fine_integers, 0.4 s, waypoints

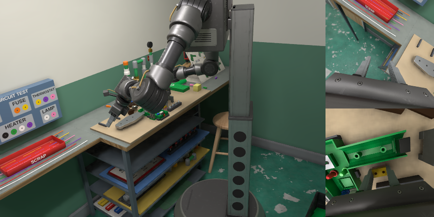R 371 -241 25, 0 0 -100, -40 -92 0, 35. L 480 289 186, 57 0 -82, 0 -100 0, 50. Base. Camera -134 1411 797, 27 -87 -41, -96 -26 -8
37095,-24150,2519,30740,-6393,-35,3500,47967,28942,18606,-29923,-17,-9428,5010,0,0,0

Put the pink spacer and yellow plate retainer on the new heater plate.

38008,-23310,7426,30746,-6380,-28,0,47963,28937,18586,-29922,-17,-9429,5010,-1,-1,-2
